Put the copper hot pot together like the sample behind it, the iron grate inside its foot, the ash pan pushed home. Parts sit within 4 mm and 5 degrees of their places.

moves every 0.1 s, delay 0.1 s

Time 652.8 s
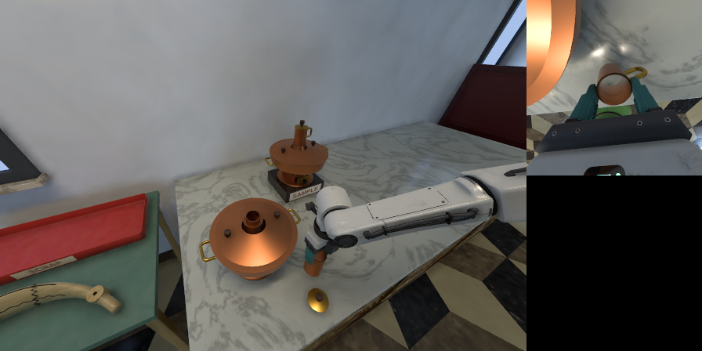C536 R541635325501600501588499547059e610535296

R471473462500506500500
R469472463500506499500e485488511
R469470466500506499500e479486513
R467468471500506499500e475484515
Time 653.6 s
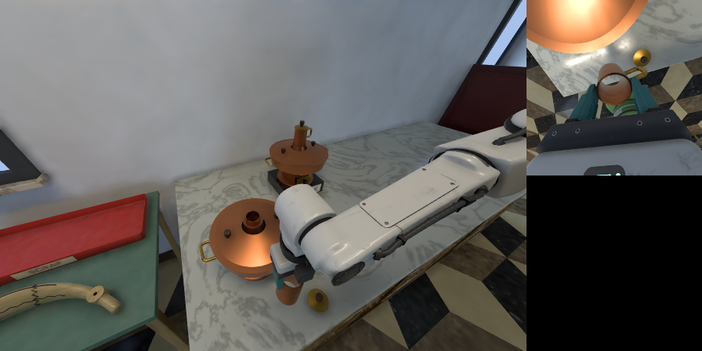C536 R514610299502600502595498530059e595524304

R469464523500506500500
R474467534500506500500e477482504
R479472542501506499500e480484503
R483477547501506499500e482489503
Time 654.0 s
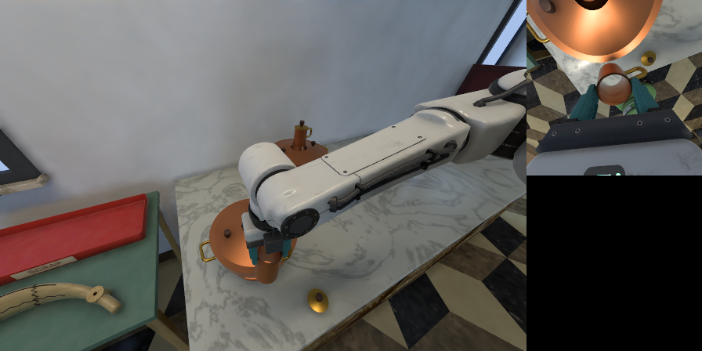C536 R501595307503600501598496521059e583516308

R486481550501506500500e482496504
R488486552501505500500e483499504
R491490552501504500500e481502505
R494496547501503500500e482505505
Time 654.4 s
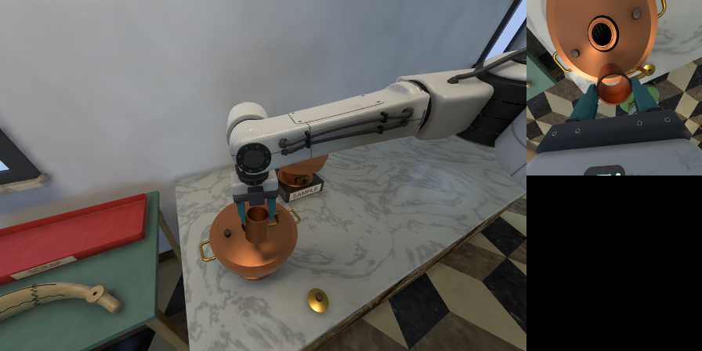C536 R495586327504600501599496513059e575513309

R496501540501502500500e483507505
R497506528
R499508517
R500507507
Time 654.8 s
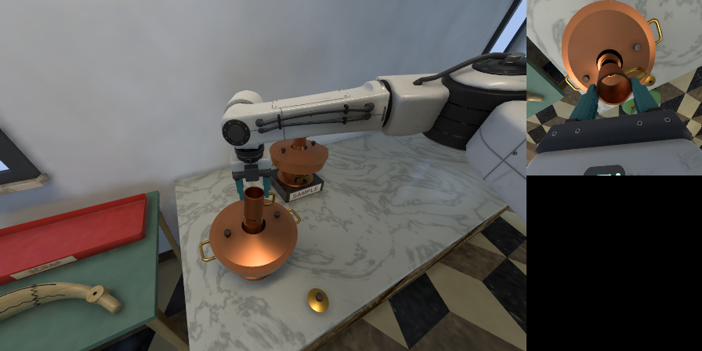C536 R492586344504600501599495510059e569516311

hold
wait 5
R500499499
hold
hold
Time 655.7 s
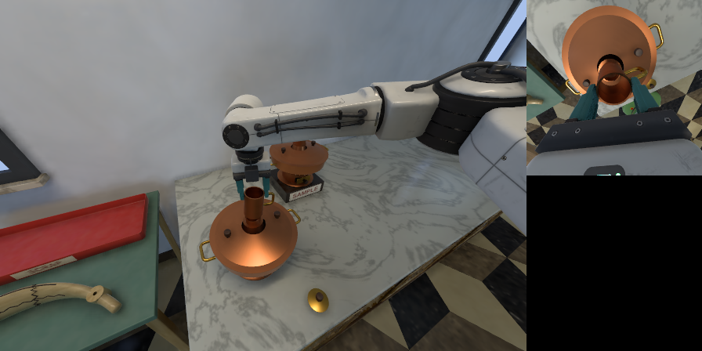C536 R492588346504600502599495510059e568517311

hold
R499508500500501500500
R499516500
R499519499
R500514499
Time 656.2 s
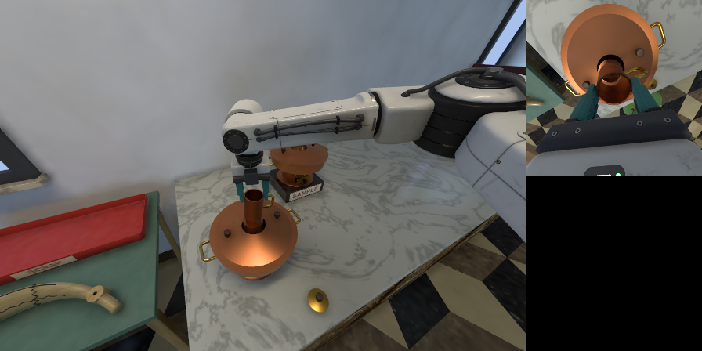C536 R492592346504600502599495509059e568519312

R500511499e498504501
R500509500e497502501
R500505500
hold
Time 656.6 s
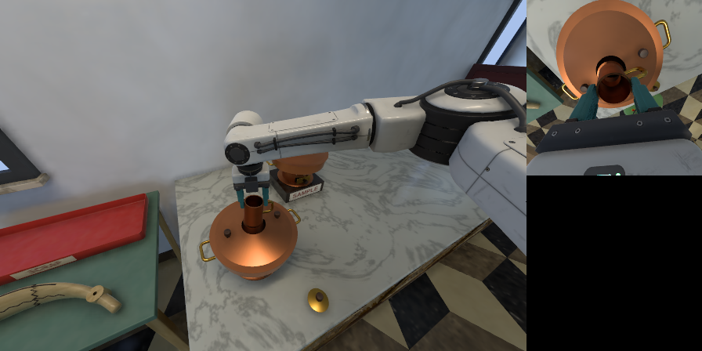C536 R492597346504600502599495509059e567522312

hold
R500499500500500500500
hold
hold
hold
R500500500500500500514
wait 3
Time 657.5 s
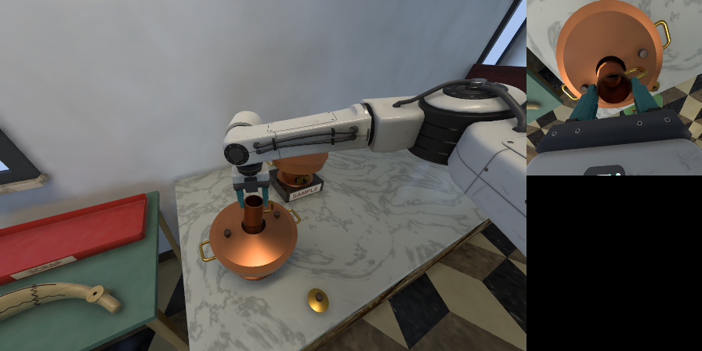C536 R492597346505600502599495509059e567522312

hold
hold
hold
hold
R500489499
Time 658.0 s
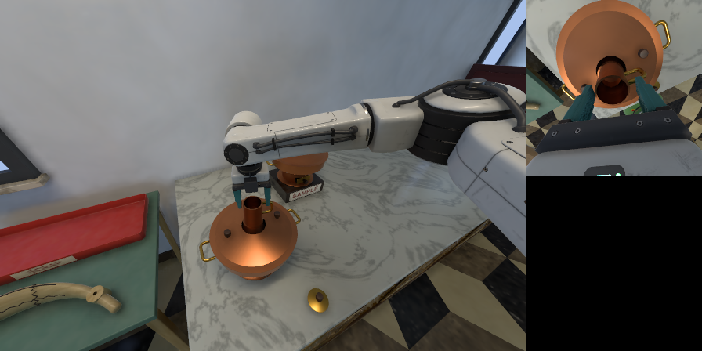C536 R492597346505600502599495509073e567522312

R501477499500500500469
R505471496
R510474492e512482495
R521486484499501501500e524485493
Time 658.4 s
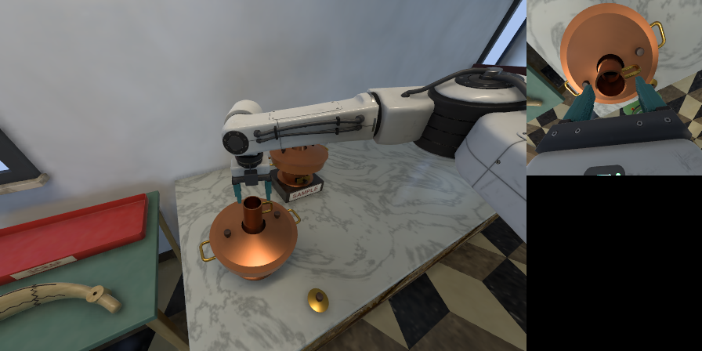C536 R493589345505600502599495509073e569518311

R530500476499502501500
R537514471499503501500
R537523469500503501500e541507488
R537529469500503500500e539508487
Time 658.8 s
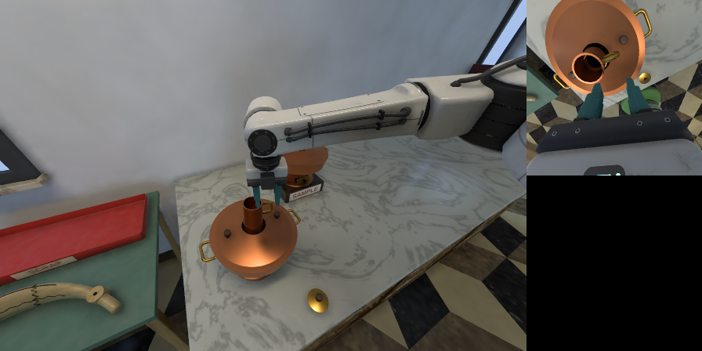C536 R504589336504600502600496507042e582515308

R536532470499503501500e537511486
R535534471499503501500
R534536472499504501500
R532537473499504501500
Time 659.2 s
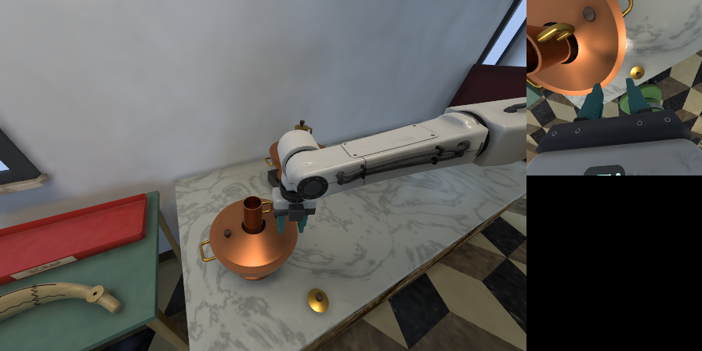C536 R519602324502600501600498502042e598519302

R531539475499504501500
R530542477500503501500
R527544478500503501500e523528484
R524546480500503500500
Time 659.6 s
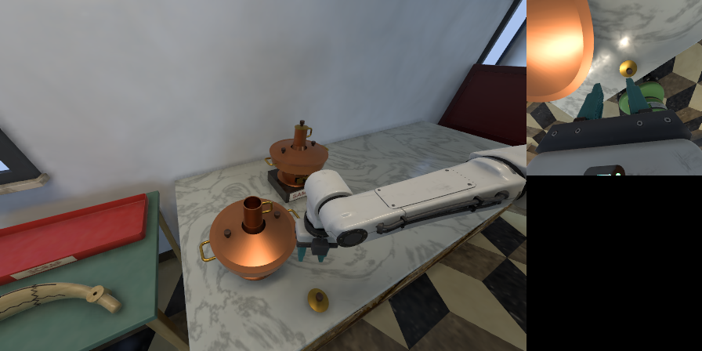C536 R532618313501600500600499497042e611530295

R521548483500503500500
R516546487500502501500
R510541491
R505531495500501500500
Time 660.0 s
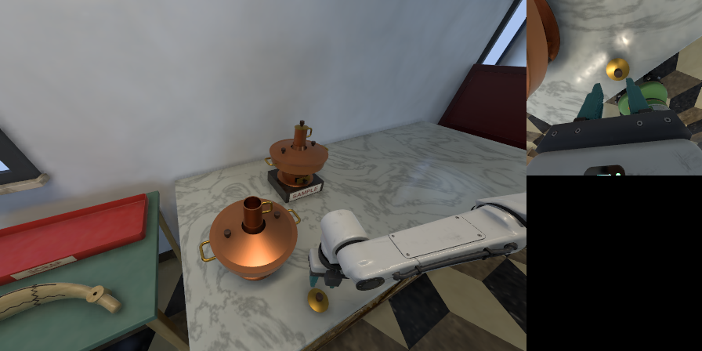C536 R541638306500600500600500493042e617544289

R502521498
R501510500
hold
hold
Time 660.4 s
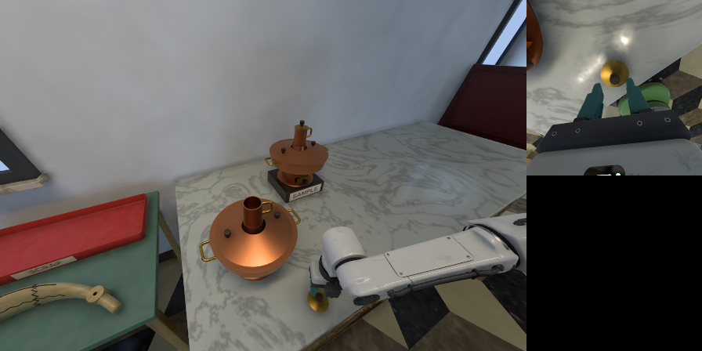C536 R543648305500600500600500492042e618551287

hold
hold
R500508499
R500517498
R500523498500499500500
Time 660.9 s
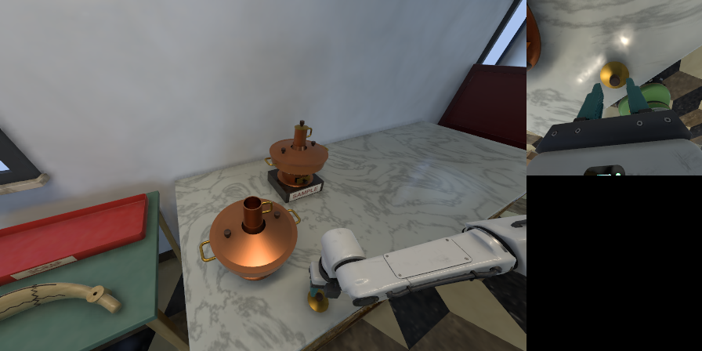C536 R543650305500600500600500492042e617552287

R500523500501499500460
R500519500500500500460
R500514500500500500460
R501507500500500500460
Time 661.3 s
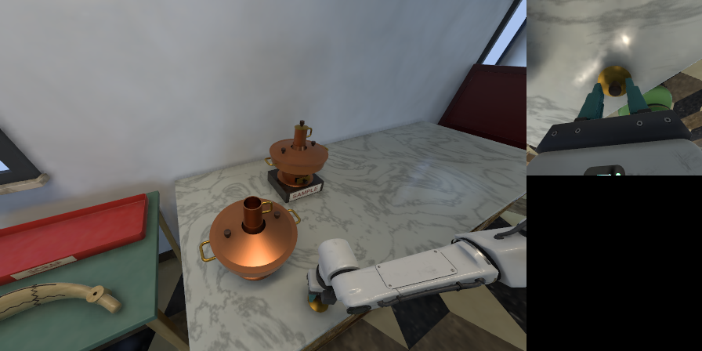C536 R543659305500600500600500492036e616558287

hold
R500500500
hold
hold
hold
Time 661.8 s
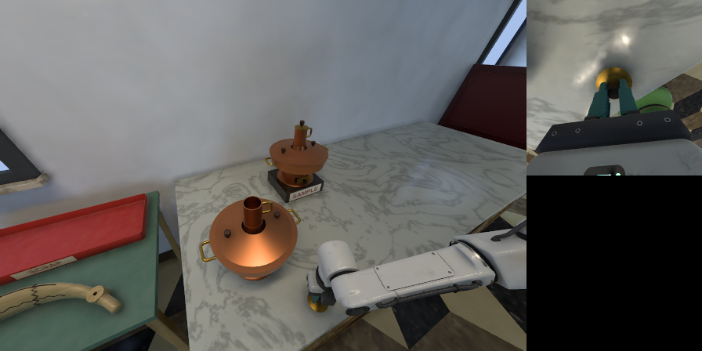C536 R543660305500600500600500493020e615560286

hold
R500488500
R500474500
R500460501
R498452502
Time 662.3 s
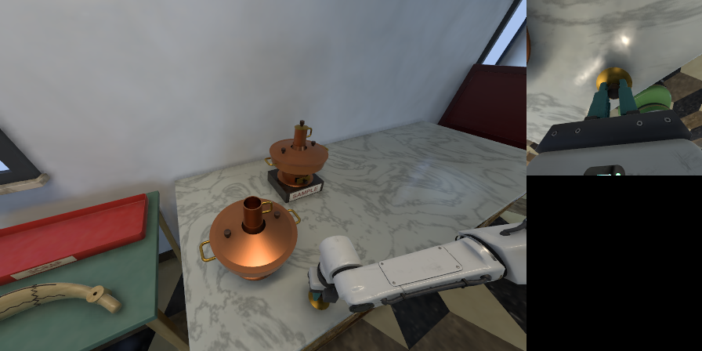C536 R543653305500600500600500492020e616556287

R495447503
R492447505
R489448508
R486449511
